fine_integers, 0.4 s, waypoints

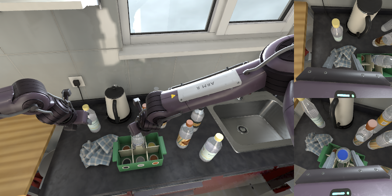R 491 47 1000, 43 28 -86, 55 -84 0, 52. L 489 291 1041, 43 2 -90, 6 -100 1, 51. Base. Head 0 44. Camera 139 2 1530, 72 0 -69, 0 -100 0
49094,4720,99995,-27738,-8294,-7569,5178,48873,29064,104050,-30549,-969,-6885,5117,0,0,0,-3,7597

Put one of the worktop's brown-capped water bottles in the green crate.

49091,3995,103268,-27865,-8057,-7470,5178,50398,25443,104116,-30692,-84,-7035,5417,-1,-7,-1,12,7596
